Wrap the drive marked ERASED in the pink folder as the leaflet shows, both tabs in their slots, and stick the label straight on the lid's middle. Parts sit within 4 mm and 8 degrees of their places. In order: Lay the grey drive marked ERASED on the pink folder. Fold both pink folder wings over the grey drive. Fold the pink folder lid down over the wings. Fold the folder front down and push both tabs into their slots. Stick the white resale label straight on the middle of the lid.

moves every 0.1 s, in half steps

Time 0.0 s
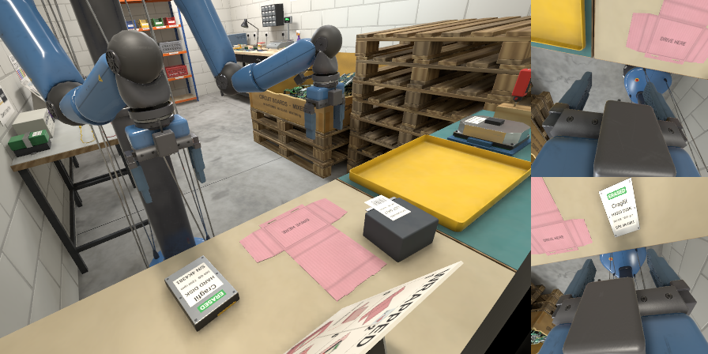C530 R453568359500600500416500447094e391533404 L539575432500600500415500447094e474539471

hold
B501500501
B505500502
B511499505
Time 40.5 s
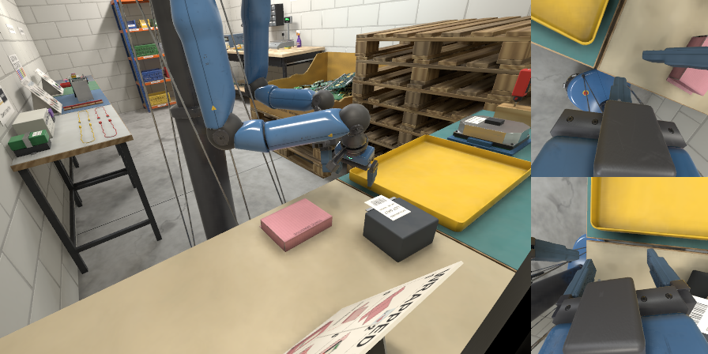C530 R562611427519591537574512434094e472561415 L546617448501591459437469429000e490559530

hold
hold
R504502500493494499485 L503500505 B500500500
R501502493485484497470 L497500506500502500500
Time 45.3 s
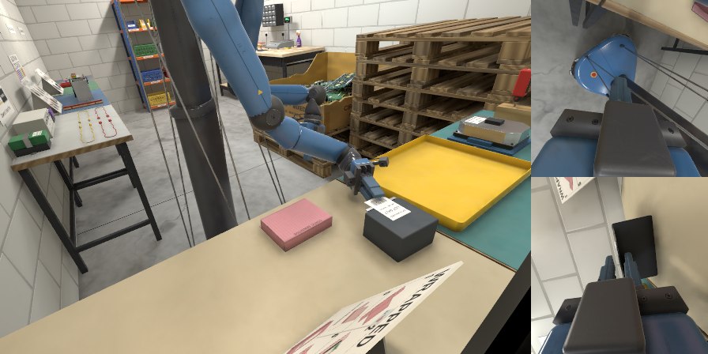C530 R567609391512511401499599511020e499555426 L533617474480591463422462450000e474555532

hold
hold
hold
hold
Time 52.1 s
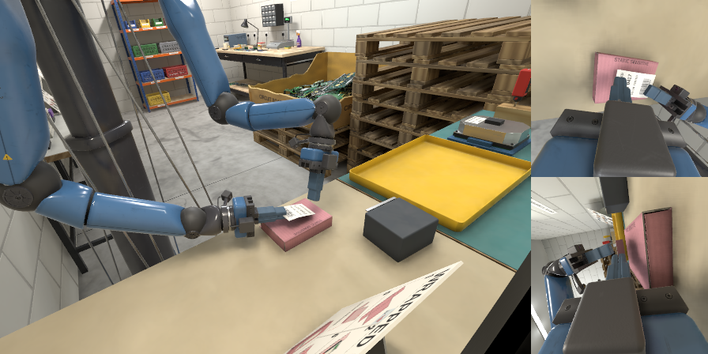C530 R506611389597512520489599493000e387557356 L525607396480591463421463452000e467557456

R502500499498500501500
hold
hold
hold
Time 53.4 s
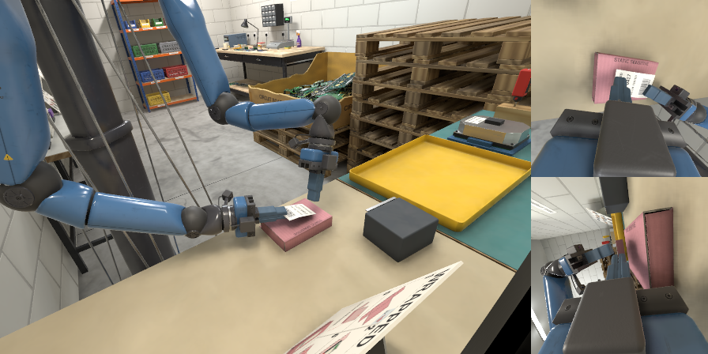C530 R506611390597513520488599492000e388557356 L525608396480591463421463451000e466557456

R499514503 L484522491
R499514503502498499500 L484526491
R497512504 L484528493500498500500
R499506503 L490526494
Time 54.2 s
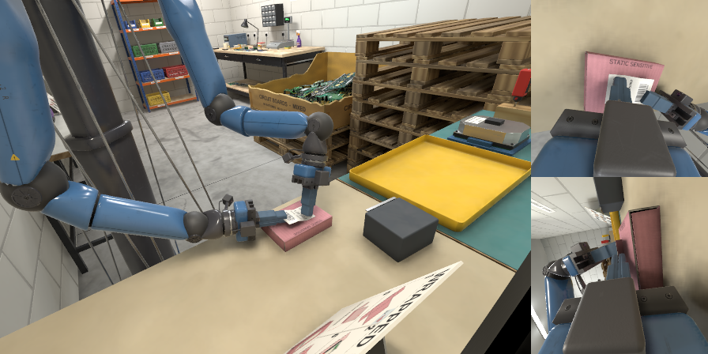C530 R506614390597512521489599493000e390558357 L520617393480591463421463451000e464558456

hold
hold
hold
hold
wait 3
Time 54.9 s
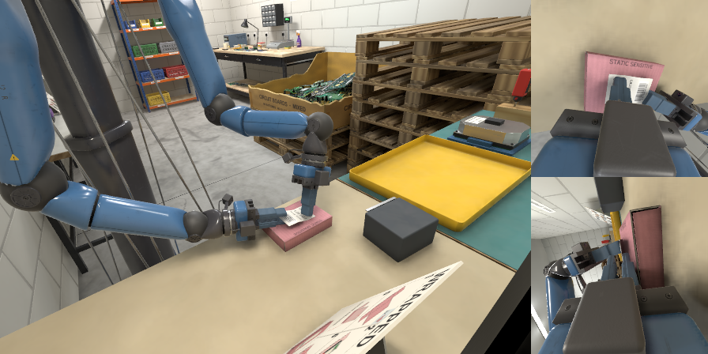C530 R506614390597512521489599493013e390558357 L520617393480591463421463451000e464558456

R497500499
R485498497
R469498494
R460494490
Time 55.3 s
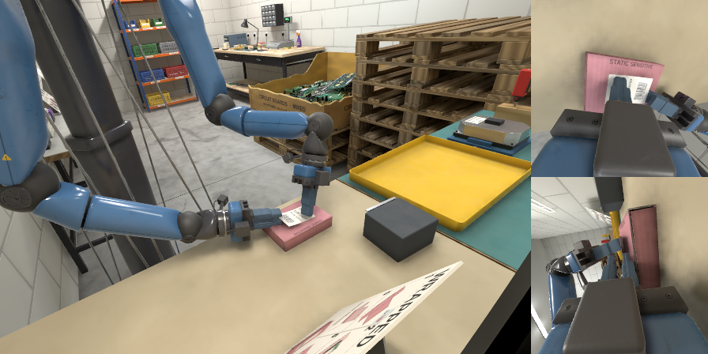C530 R502614390597513521489599493014e387557355 L520617393480591463421463451000e464558456

R460490490500500500503 L497502499
R471486493 L495494498
R486482496500500500508 L491488496
R493476499 L485492490
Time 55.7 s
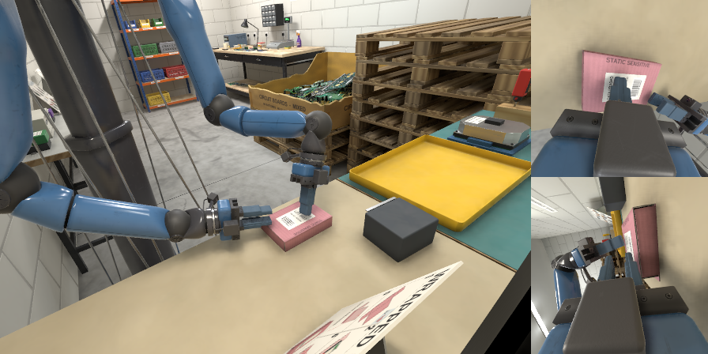C530 R496610388597513521488599493022e381554352 L519616393480591463421463451000e463558456

R493474499500500500508 L482500487
R496472500 L487508493
R497470499500500500514 L496512497
R500466500 L500510500
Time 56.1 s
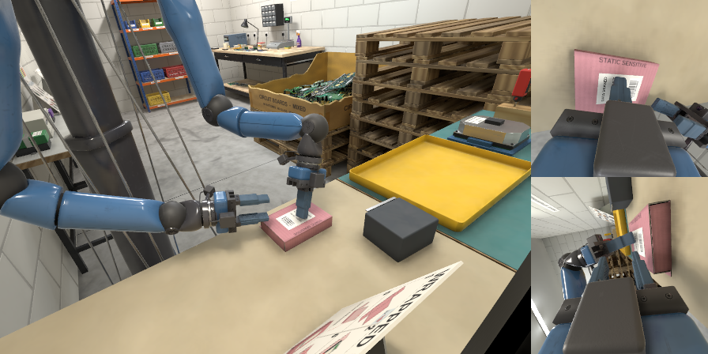C530 R495604388597513521488599493044e377553350 L517617391480591463421463451000e462558456

R500464500500500500518 L500502500
R500460500 L496494497
R500460500500500500512 L490488494
R500466500 L484492491
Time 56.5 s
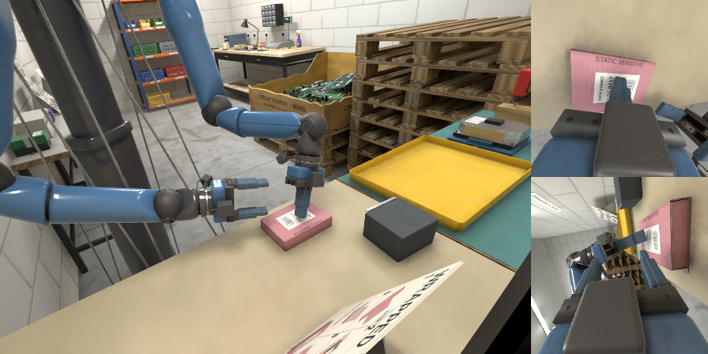C530 R495595388597513521488599493070e373551349 L515616390480591463421463451000e461559457

R500476500 L480500488
R500488500 L488508491
L496512497
hold
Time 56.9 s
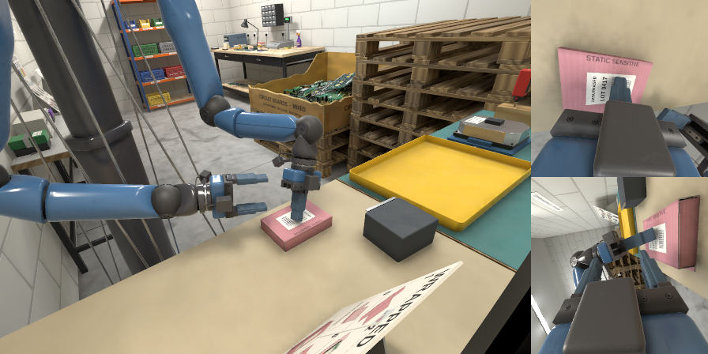C530 R495593388597513521488599493070e372550348 L513617389480591463421463451000e460559457

R500500500
L496494497
L490488494
L485492490
L482500487
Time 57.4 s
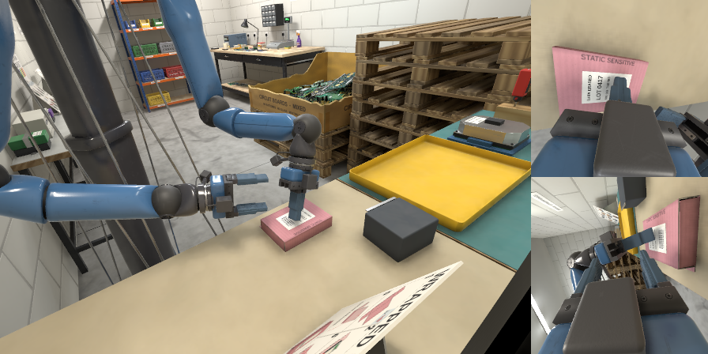C530 R495593388597513521488599493070e372550348 L511616388480591463421463451000e459559457

L486508492
L495512498
L500508500
hold
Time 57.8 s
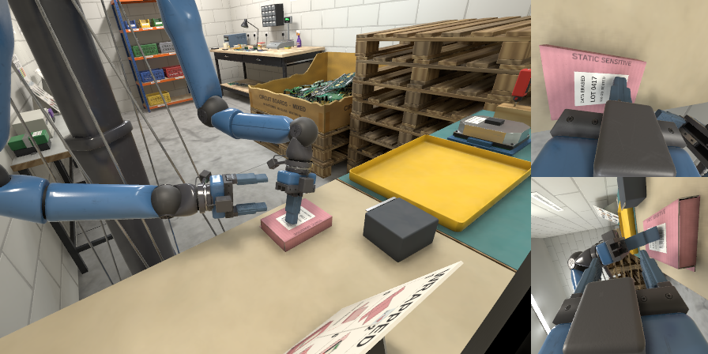C530 R495593388597513521488599493070e372550348 L509617387480591463421463451000e458559457

L496494497
L490488494
L485492490
L482500487
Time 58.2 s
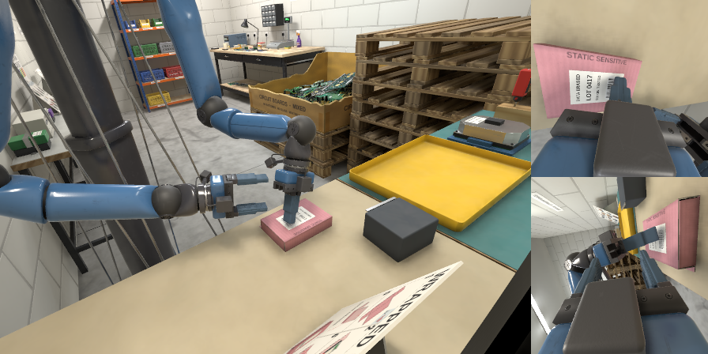C530 R495593388597513521488599493070e372550348 L507616385480591463421463451000e457559457

L486508492
L495512498
L500508500
hold
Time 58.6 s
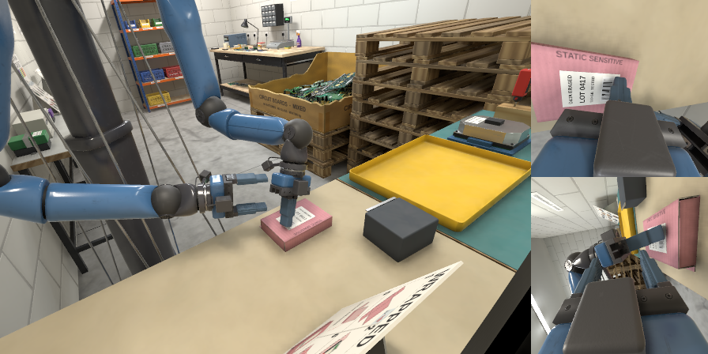C530 R495593388597513521488599493070e372550348 L505617384480591463421463451000e456559457

L503492501
L506476503500500500518
L512458509
L520446516500500500540
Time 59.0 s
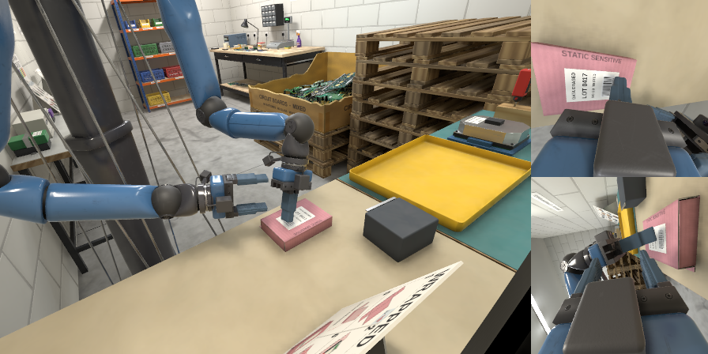C530 R495593388597513521488599493070e372550348 L507612385480591463421463451000e457559458

L527436524500500500540
L531434526500500500540
L527446524500502500540
L520464516500502500540
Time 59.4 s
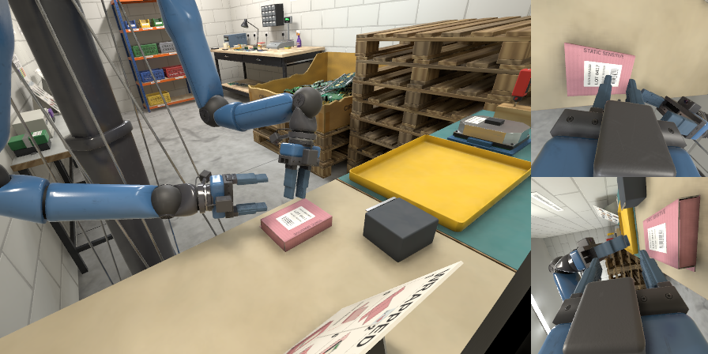C530 R495593388597513521488599493070e372550348 L513599391480591463421463451036e460559457

L511482508500500500534
L504494503
hold
hold
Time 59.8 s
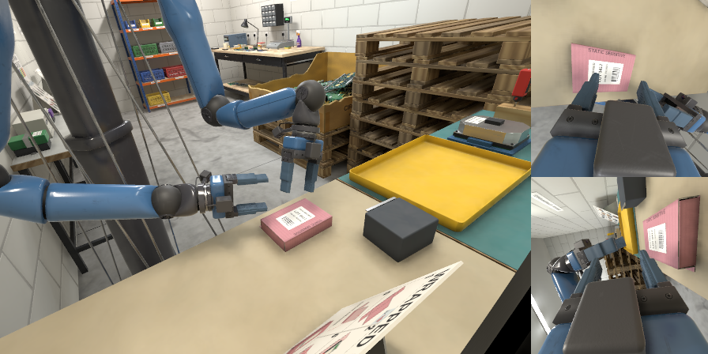C530 R495593388597513521488599493070e372550348 L514597392480591463421463451070e461559457

hold
hold
hold
hold
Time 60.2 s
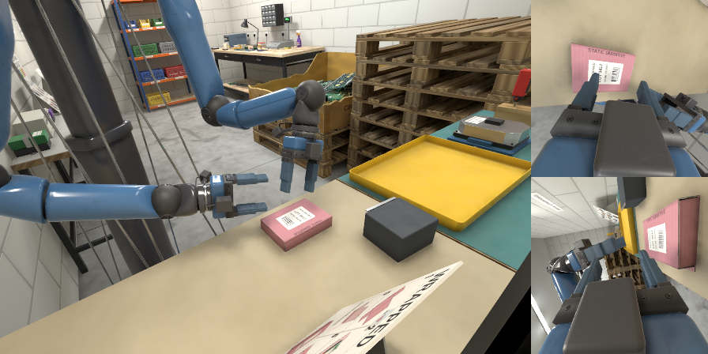C530 R495593388597513521488599493070e372550348 L514597392480591463421463451070e461559457

hold
hold
hold
hold
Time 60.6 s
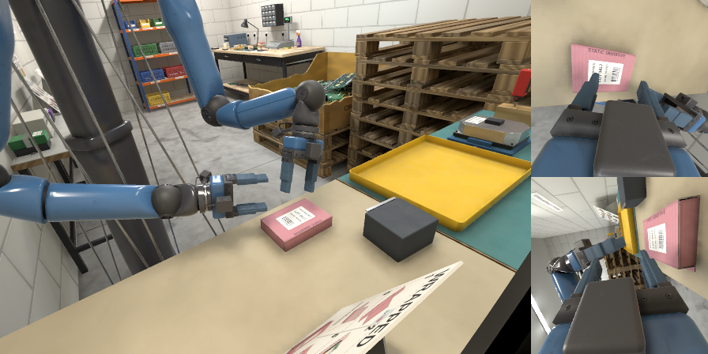C530 R495593388597513521488599493070e372550348 L514597392480591463421463451070e461559457

done
